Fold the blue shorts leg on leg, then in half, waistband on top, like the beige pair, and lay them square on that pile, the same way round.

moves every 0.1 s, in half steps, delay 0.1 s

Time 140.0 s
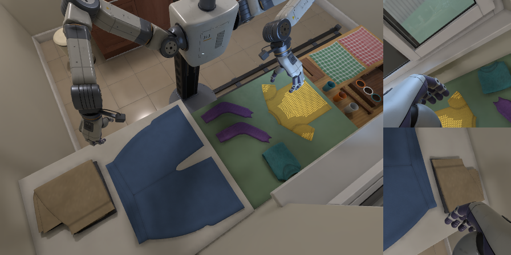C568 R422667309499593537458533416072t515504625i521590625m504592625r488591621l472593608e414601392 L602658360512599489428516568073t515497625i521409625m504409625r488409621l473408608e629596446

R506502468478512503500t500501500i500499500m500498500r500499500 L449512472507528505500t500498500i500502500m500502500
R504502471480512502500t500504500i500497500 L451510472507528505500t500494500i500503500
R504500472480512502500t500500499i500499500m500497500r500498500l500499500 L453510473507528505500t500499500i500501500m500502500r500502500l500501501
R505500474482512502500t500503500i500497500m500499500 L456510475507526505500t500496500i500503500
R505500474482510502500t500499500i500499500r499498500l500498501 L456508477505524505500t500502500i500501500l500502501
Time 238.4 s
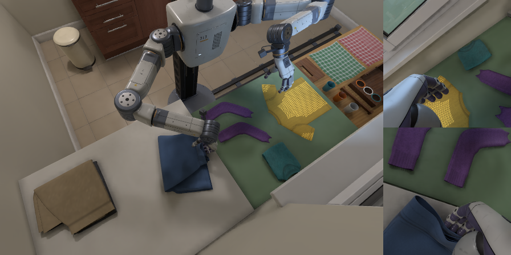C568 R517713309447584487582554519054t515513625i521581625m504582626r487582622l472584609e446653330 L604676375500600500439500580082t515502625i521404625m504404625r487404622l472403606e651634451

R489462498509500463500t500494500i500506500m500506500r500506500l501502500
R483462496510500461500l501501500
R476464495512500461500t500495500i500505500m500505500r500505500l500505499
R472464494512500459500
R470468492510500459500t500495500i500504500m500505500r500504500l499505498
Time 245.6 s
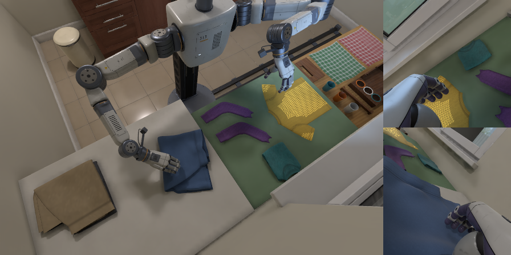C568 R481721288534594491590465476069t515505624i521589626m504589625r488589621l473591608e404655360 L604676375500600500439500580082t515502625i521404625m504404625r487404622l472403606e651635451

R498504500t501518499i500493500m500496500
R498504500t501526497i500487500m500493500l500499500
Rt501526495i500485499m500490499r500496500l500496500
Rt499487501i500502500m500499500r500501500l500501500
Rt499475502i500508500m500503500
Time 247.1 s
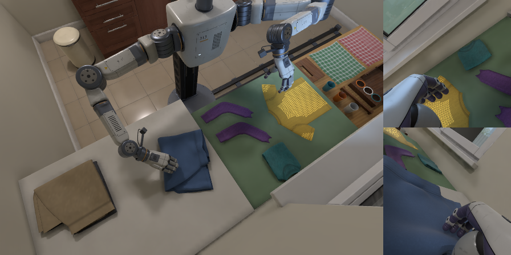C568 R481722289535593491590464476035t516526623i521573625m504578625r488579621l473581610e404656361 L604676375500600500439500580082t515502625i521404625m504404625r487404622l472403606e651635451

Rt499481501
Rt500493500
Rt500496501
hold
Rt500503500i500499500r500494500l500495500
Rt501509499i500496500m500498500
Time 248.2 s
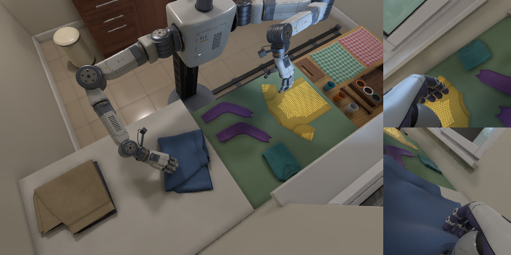C568 R481722289535593491590464476041t516522623i521576625m504578625r488578621l473581610e404656361 L604676375500600500439500580082t515502625i521404625m504404625r487404622l472403606e651635451

R500502500t500496500
Rt500503500m500500501r500494500l500494500
Rt501512498i500495499m500498499
Rt501519497i500491498m500496499
R500502500t501520496i500490498m500494499r500497500l500497500
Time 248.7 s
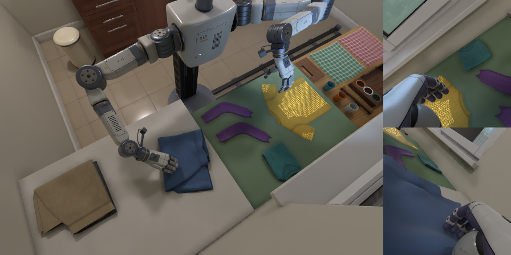C568 R481723289535593491590464476035t516525623i521573625m504577625r488574621l472576610e404656361 L604676375500600500439500580082t515502625i521404625m504404625r487404622l472403606e651635451

Rt499493502i500502501m500499501r500502500l500502500
Rt499484503
Ri500504501m500500501r500501500l500501500
R500502500t500495500
Rm500498500
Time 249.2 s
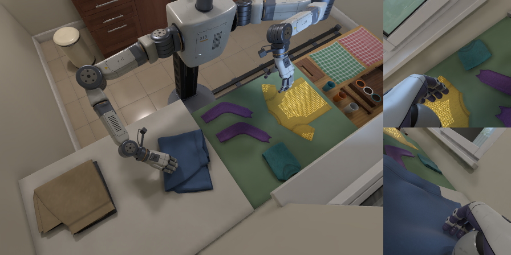C568 R481723289535593491590464476040t515519624i521574625m504574626r488574621l472577610e404656361 L604676375500600500439500580082t515502625i521404625m504404625r487404622l472403606e651635451

Rt500501500r500496500l500496500
Rt501507499i500497499m500498499r500494500l500494500
R500504500t501515498i500493499m500496499
Rt502522494i500489498m500494498
Rt501519495i500491499m500495499r500498500l500498500
Rt500508498m500496499r500496500l500496500
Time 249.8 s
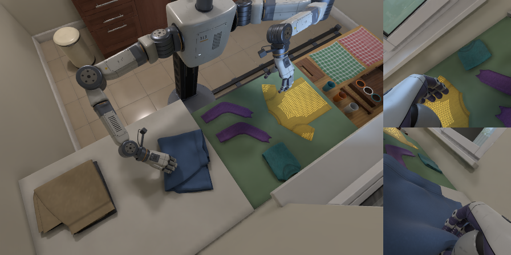C568 R481723289535593491590464476017t516535621i521566624m504569624r488569621l472571610e404656360 L604676375500600500439500580082t515502625i521404625m504404625r487404622l472403606e651635451

R500500500t500500501i500498500m500497500r500496500l500495500
Rt499497502r500496500
R498502500r500496500l500497499
R498502500i500499500
Rt500505499i500496500m500497500r500497500l500498500
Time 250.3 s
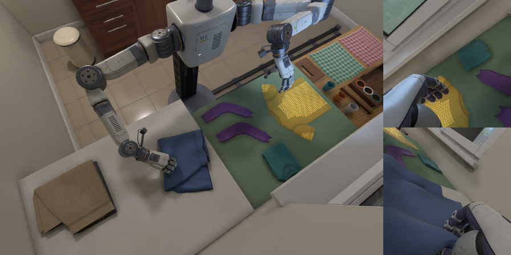C568 R481723289535593491590464476015t515535623i521564624m504566624r488563622l472565609e404656360 L604676375500600500439500580082t515502625i521404625m504404625r487404622l472403606e651635451

R498502500t501509497i500494499m500496500
R498502500r500498500l500498500
Rt500505499i500496499r500497500l500498500
R498502500t500501500i500498500
Rt500499501i500499500m500499500l500499500
Rt500498501r500497499l500499500
Rt500498501i500499500l500499500
Rl500499500
Rl500499500
Rt500499500r500498500
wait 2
Ri500500501
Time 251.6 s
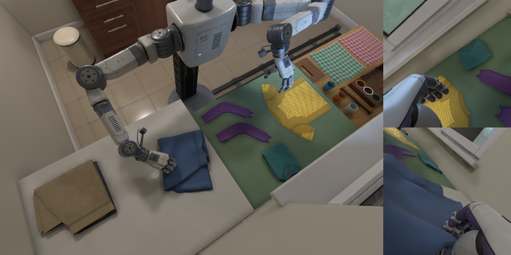C568 R480724289535593491590464476016t515532624i521563626m504564625r487560622l472560609e404656361 L604676375500600500439500580082t515502625i521404625m504404625r487404622l472403606e651635451

Rt500502500i500499500m500499500
Rt500505499i500497499m500498500
Rt500507499i500496499m500497500r500498499l500499500
Rt501512496i500494498m500496499
Rt502518493i500490497m500494498r500497499
Rt503524490i499486495m500492497l500499500
Rt503523490i499486495m500492497
Rt503524490i499485495
Rt503524489m501492497l500499500
Ri499484494r501497500
Rt503524489i499483494m501491497r501496500l501498500
hold
Rm500491497r500496499
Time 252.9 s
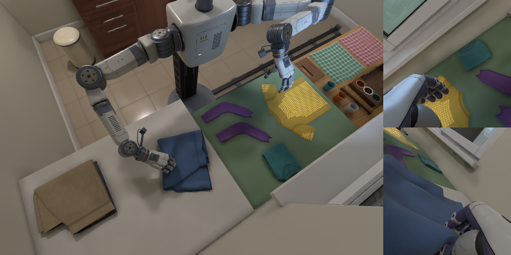C568 R480723289535593491590464476006t515540623i521561625m505561625r488558623l472557609e403656361 L604676375500600500439500580082t515502625i521404625m504404625r487404622l472403606e651635451

Rt503525488m500490496r500494497l500499500
hold
Rt503526488i499483493
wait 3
R500496498
R500490498
R500482500
R500476502
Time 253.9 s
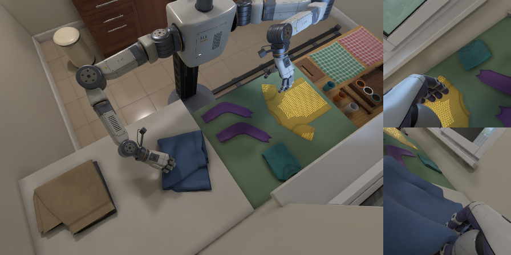C568 R480722289535593491590464476005t515540623i519561625m504560625r487556621l473556609e403656361 L604676375500600500439500580082t515502625i521404625m504404625r487404622l472403606e651635451

R504468501l500499500
R506462501
R510454500
R511452502
R513452503
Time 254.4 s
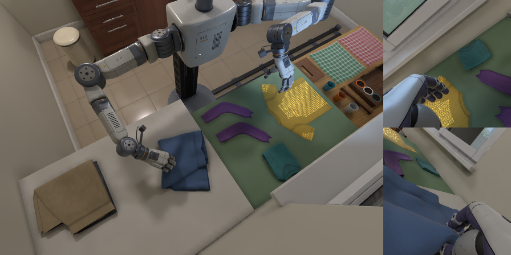C568 R482714289535593491590464476005t515540623i519561625m504559625r487556621l473555609e402656363 L604676375500600500439500580082t515502625i521404625m504404625r487404622l472403606e651635451

R511454504
R507470503r501497499
hold
R500498500
hold
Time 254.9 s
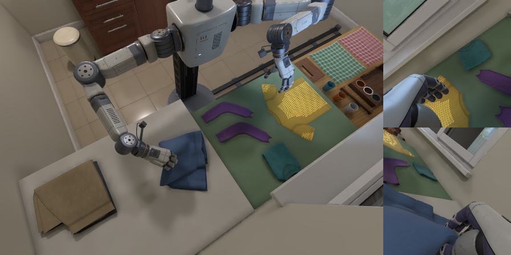C568 R483707290535593491590464476005t515540623i519561625m504559625r488556621l473555609e401656364 L604676375500600500439500580082t515502625i521404625m504404625r487404622l472403606e651635451

hold
Ri501482494
hold
R502498502498498500500i500482493
R507494503495496505500i498482493m500491497
R513488505491494508500t503527487
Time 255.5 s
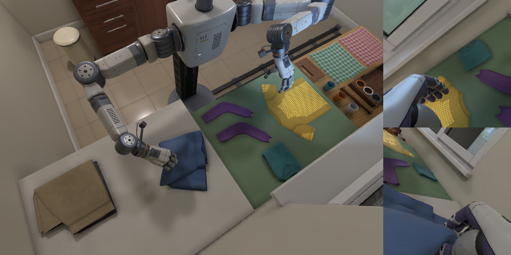C568 R484707290534593490591465477005t516540623i521560626m504559625r488556621l473555609e401655364 L604676375500600500439500580082t515502625i521404625m504404625r487404622l472403606e651635451

R520484506488490511500m500491496
R524482507486488513500i500481493l500499500
R526482509485486515500t503527487
R528480508483486516500m501491496r500497499
R531480510481486516500
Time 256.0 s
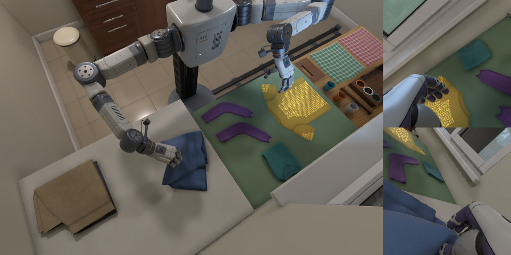C568 R489703291525595482596473490005t517539623i521560626m504558625r488555621l472554609e403654362 L604676375500600500439500580082t515502625i521404625m504404625r487404622l472403606e651635451

R531478510481484516500
R531478512481484516500
R533478509481484516500
R533478511483486516500
R533478511486486513500
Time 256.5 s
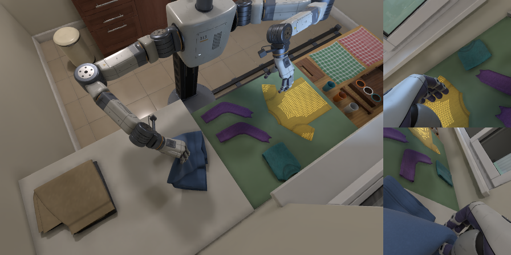C568 R496698293515594470599485505005t517539623i522560626m505558625r487555621l473554609e405652358 L604676375500600500439500580082t515502625i521404625m504404625r487404622l472403606e651635451

R533478511488486513500
R533480509488486513500
R531480510486488511500
R528482508488490511500
R526482509488490511500
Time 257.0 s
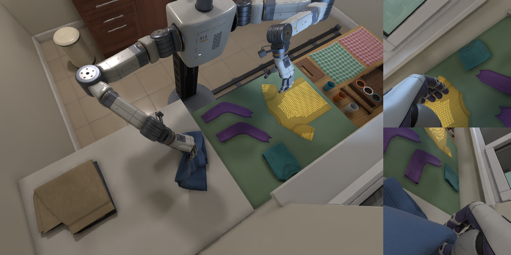C568 R503694295511592463599495515004t518539623i522560626m505558625r487554621l473554609e408650355 L604676375500600500439500580082t515502625i521404625m504404625r487404622l472403606e651635451

R524484507490490510500
R522486508491490508500
R515490505493494506500
R509494504497496503500
hold
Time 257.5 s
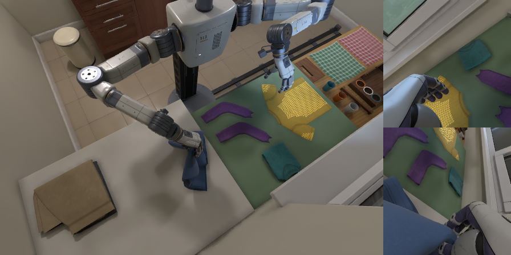C568 R507691296507590457597503522004t518540623i522560626m505558625r487554621l473554609e412647351 L604676375500600500439500580082t515502625i521404625m504404625r487404622l472403606e651635451

hold
hold
Rr501497499
R500498500
hold
Rr500498499
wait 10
R506494501498500500500
R511488504
R517482504
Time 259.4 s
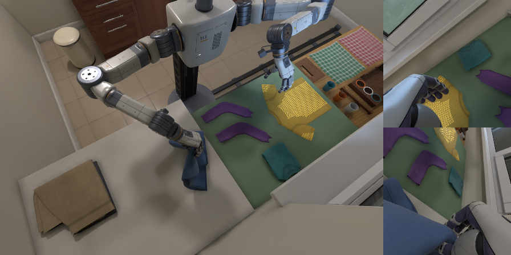C568 R508691296507590457597503523004t518539623i522560626m505557625r488554621l473554609e412647351 L604676375500600500439500580082t515502625i521404625m504404625r487404622l472403606e651635451

R520478506498500500500
R522476506496500499500
R522472508
R522470506
R522468506498500498500
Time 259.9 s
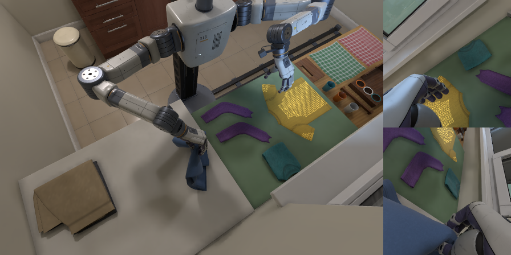C568 R512686297507589455597503523004t518539623i522560626m505557625r488554621l473554609e414645349 L604676375500600500439500580082t515502625i521404625m504404625r487404622l472403606e651635451

R519470504
R518470506497500497500
R513470505497500497500
R511470504499500496500
R511472502499500496500
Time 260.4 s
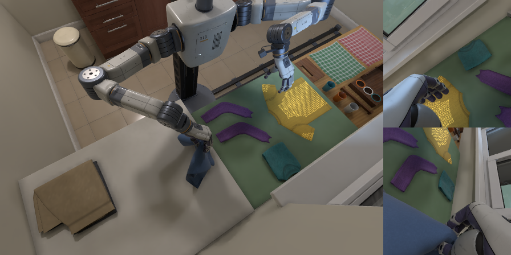C568 R517679298509588453597502523004t518540623i522560626m505557625r488554621l473554609e416643348 L604676375500600500439500580082t515502625i521404625m504404625r487404622l472403606e651635451

R509478502
R507486503
R502492502
hold
hold
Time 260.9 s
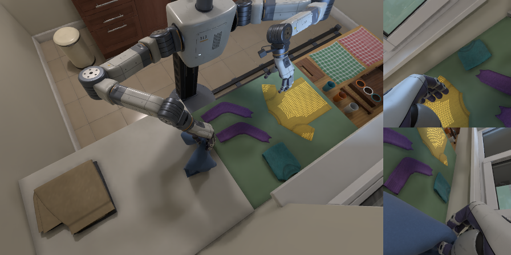C568 R518675299511588453597500523004t518540623i522560626m505557625r488554621l473554609e417642347 L604676375500600500439500580082t515502625i521404625m504404625r487404622l472403606e651635451

hold
hold
hold
hold
hold
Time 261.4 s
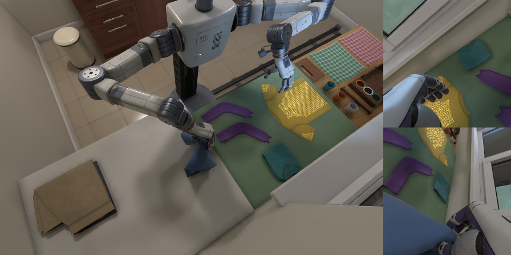C568 R518674298511588453597500523004t518540623i522560626m505557625r488554621l473554609e417642347 L604676375500600500439500580082t515502625i521404625m504404625r487404622l472403606e651635451

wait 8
R499498486498504498500e502494500
R500496469495510497500e502490500
R500494451493514495500
R500496443493516495500
R499496437493518495500
R498496431493522495500
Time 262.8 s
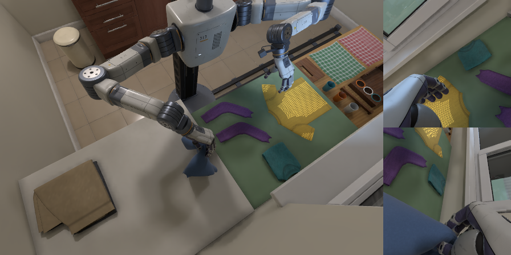C568 R518674289509585449599498514004t518540623i522560626m505557625r488554621l473554609e419641346 L604676375500600500439500580082t515502625i521404625m504404625r487404622l472403606e651634451

R497496427495524495500
R496498423495524495500t501528487
R497498417497526495500
R496498415497528497500e533486481
R494498413497530497500m500491496l500499500e540484477
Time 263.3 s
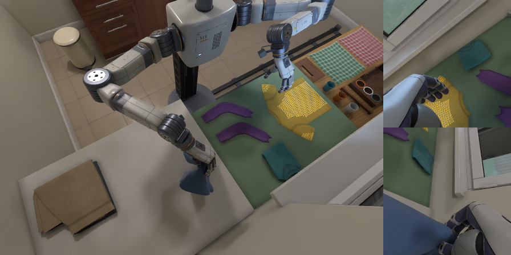C568 R517674273503583445600495497004t518539624i522560626m505558625r488554621l473554609e424640342 L604676375500600500439500580082t515502625i521404625m504404625r487404622l472403606e651634451

R494496413497530497500i498480492e539488480
R492496414497528497500e544490476
R492496414497528497500e544492478
R490498416499528496500e548490477
R489500419501528496500
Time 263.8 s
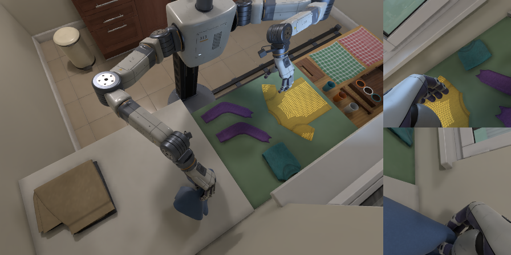C568 R515673250491583445596491472004t517539624i520560626m504557625r488554621l472553609e436637336 L604676375500600500439500580082t515502625i521404625m504404625r487404622l472403606e651634451

R487498421503526497500
R487500427503524497500
R487498431503524497500
R489498437505522495500
R488496445505518495500
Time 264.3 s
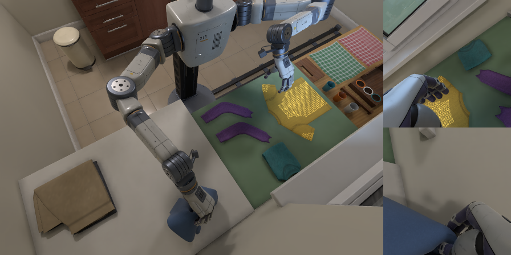C568 R512674233483585451588490453004t517539624i520560626m504557625r488554621l472553609e450637331 L604676375500600500439500580082t515502625i521404625m504404625r487404622l472403606e651634451

R490498455505514495500
R494498473502510498500
hold
hold
hold
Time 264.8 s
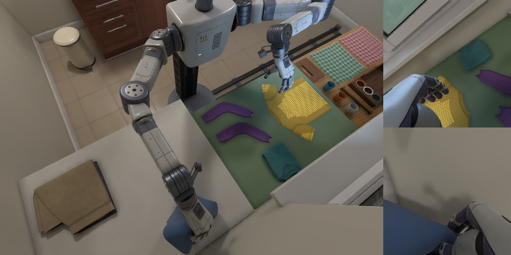C568 R510674225481587455583489445005t516539624i520560626m504557625r488554621l472553609e456638329 L604676375500600500439500580082t515502625i521404625m504404625r487404622l472403606e651634451

hold
hold
hold
hold
hold
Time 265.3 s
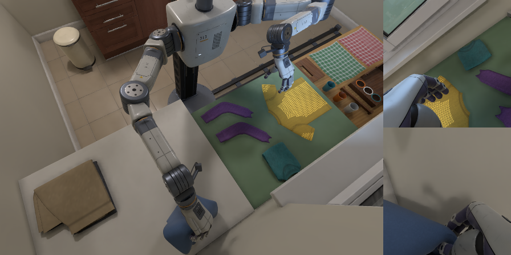C568 R510674225481587454583489445005t516539624i520560626m504557625r488554621l472553609e456638329 L604676375500600500439500580082t515502625i521404625m504404625r487404622l472403606e651634451

hold
hold
hold
hold
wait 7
R498494500497500503500
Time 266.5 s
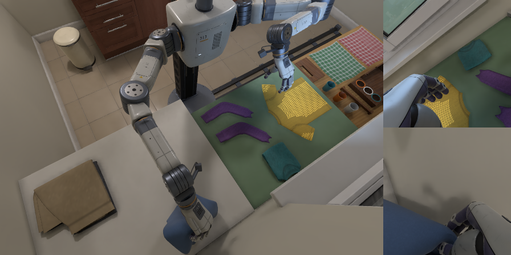C568 R510674225481587454583489445005t516539624i520560626m504557625r488554621l472553609e456638329 L604676375500600500439500580082t515502625i521404625m504404625r487404622l472403606e651634451

R498488498493502506500
R496482499490502508500
R498482498488502509500
R498484498488502509500
R498486498487502507500e493484506
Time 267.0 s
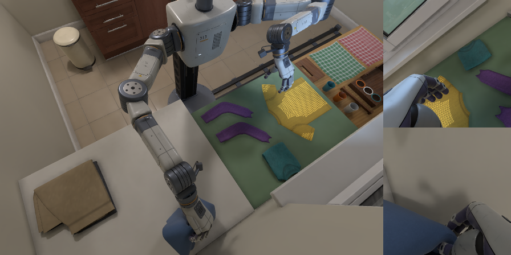C568 R509671225475582448583490445005t516539624i520560626m504557625r488554621l472553609e455636330 L604676375500600500439500580082t515502625i521404625m504404625r487404622l472403606e651634451

R498490500
R498494502
hold
hold
R500498500
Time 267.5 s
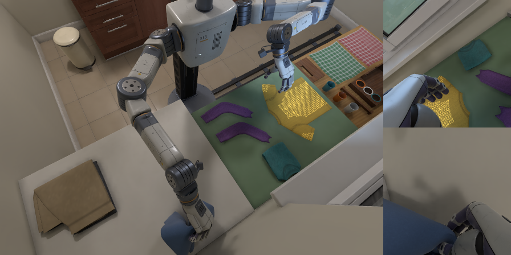C568 R509669224474580445583489445005t516539624i520560626m504557625r488554621l472553609e454635330 L604676375500600500439500580082t515502625i521404625m504404625r487404622l472403606e651635451

hold
hold
hold
hold
hold
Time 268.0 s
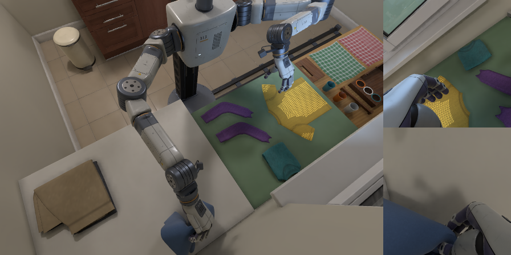C568 R509669224474580445583489445005t516539624i520560626m504557625r488554621l472553609e454635330 L604676375500600500439500580082t515502625i521404625m504404625r487404622l472403606e651635451

hold
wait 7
R504496511500498500500
R509494523502494500500
R511494534504492499500
R510494539508490498500
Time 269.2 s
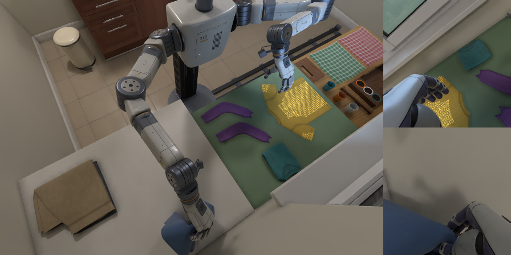C568 R510669227475580445584490447005t516539624i520560626m504557625r488554621l472553609e452634331 L604676375500600500439500580082t515502625i521404625m504404625r487404622l472403606e651635451

R507494541510490498500
R501496543512490498500
R497502544513490495500
R491508545515492495500
R488512541515492493500
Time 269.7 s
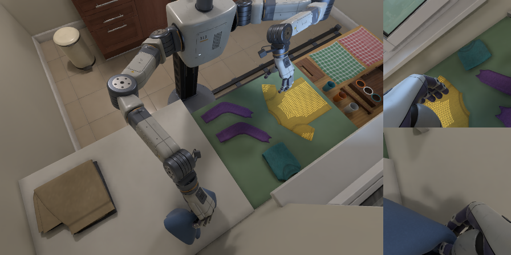C568 R511669237481585450588492453004t517539624i520560626m504557625r488553621l472553609e444634333 L604676375500600500439500580082t515502625i521404625m504404625r487404622l472403606e651635451

R486514540515492495500e468504511
R484514532515494495500e473504510
R487514527513496495500e479504508
R492510518509498496500
hold
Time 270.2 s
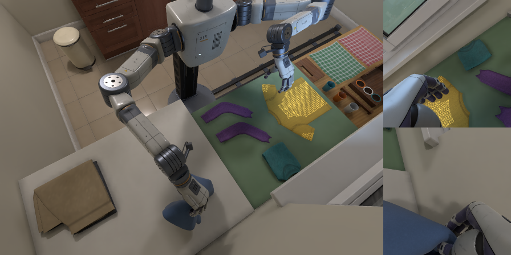C568 R508673245488591460590493457004t517539624i520560626m504557625r488553621l472553609e438636335 L604676375500600500439500580082t515502625i521404625m504404625r487404622l472403606e651635451

hold
hold
hold
R500498500
hold
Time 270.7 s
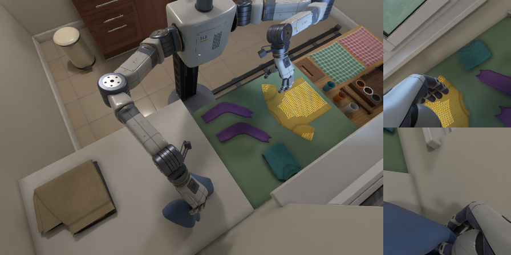C568 R508673245488591460590493457004t517539624i520560626m504557625r488553621l472553609e438636335 L604676375500600500439500580082t515502625i521404625m504404625r487404622l472403606e651635451

hold
hold
hold
hold
hold
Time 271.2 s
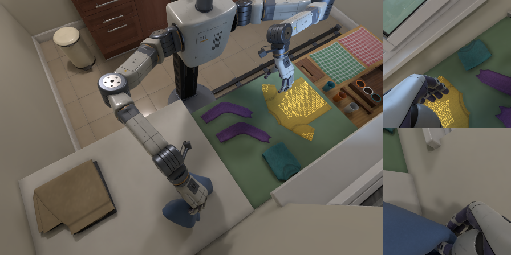C568 R508673245488591461590493457004t517539624i520560626m504557625r488553621l472553609e438636335 L604676375500600500439500580082t515502625i521404625m504404625r487404622l472403606e651635451

hold
hold
hold
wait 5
R491504508503500497500
R481510516505500497500
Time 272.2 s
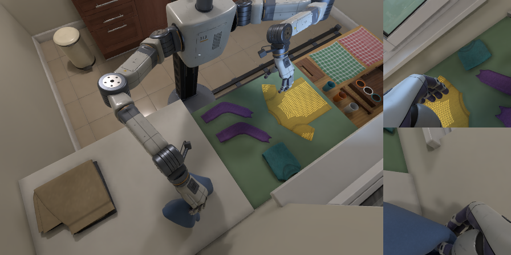C568 R508673245488591461590493457004t517539624i520560626m504557625r488553621l472553609e438636335 L604676375500600500439500580082t515502625i521404625m504404625r487404622l472403606e651635451

R470518525507500494500
R465522528507502494500
R461526529507504492500
R459528527507504492500
R458528523505504493500
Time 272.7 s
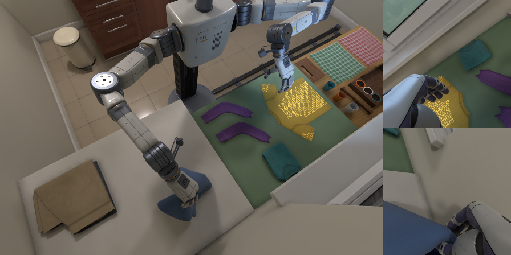C568 R500678251492593465589491455004t517539624i520560626m504557625r488553621l472553609e430639338 L604676375500600500439500580082t515502625i521404625m504404625r487404622l472403606e651635451

R459526521505506493500
R463524516503506495500
R470520513501506496500
R481512506
R493504504
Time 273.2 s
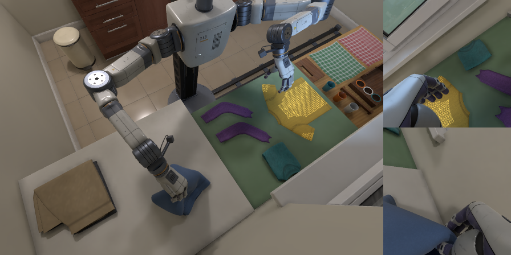C568 R492684255495594467586487451004t517539624i520560626m504557625r488553621l472553609e420644344 L604676375500600500439500580082t515502625i521404625m504404625r487404622l472403606e651635451

hold
hold
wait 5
R489506506
R478516513500502498500
R467526517498504498500
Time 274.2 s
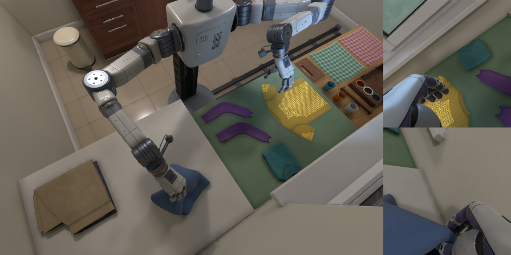C568 R491685256495594467586488451004t517539624i520560626m504557625r488553621l472553609e419645346 L604676375500600500439500580082t515502625i521404625m504404625r487404622l472403606e651635451

R461530520495506497500
R459534521493506497500
R458538523493506495500
R459538521493506495500
R461538520491506496500
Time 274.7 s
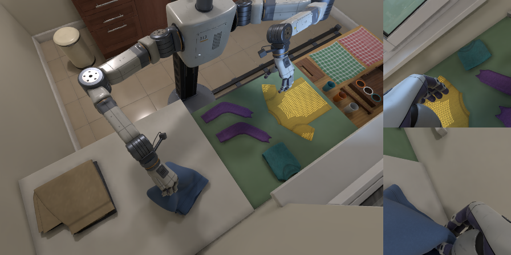C568 R483692260496593464584484448004t517539624i520560626m504557625r488553621l472553609e411649352 L604676375500600500439500580082t515502625i521404625m504404625r487404622l472403606e651635451

R467534517491506496500
R472530514491504498500
R483516508
hold
hold
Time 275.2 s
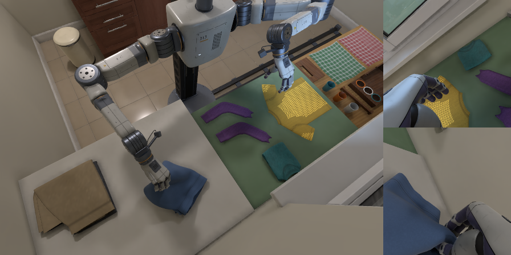C568 R475699263497591458581478446004t517539624i520560626m504557625r488553621l472553609e405653359 L604676375500600500439500580082t515502625i521404625m504404625r487404622l472403606e651635451

R500500500
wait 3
R497506505500504498500
R494512509501506496500
R491520516504508491500
R492522518504508491500
